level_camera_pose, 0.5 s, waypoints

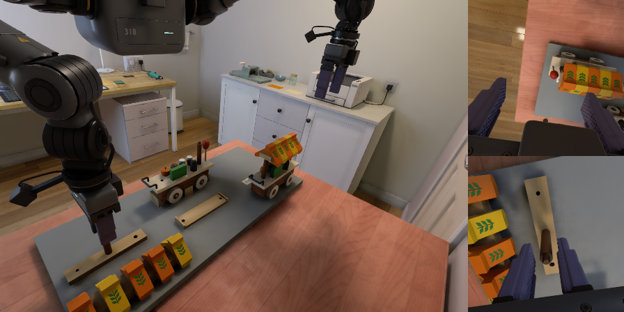R -225 389 325, 0 100 0, -74 -1 67, 29. L 287 155 673, 0 100 0, -67 0 -74, 94. Base. Camera 486, 5 51 86, 100 -9 0
R444597331500600500426499567029 L572539418500600500433500426094 B500500500

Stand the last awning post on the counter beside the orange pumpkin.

R444600331500600500427499568000
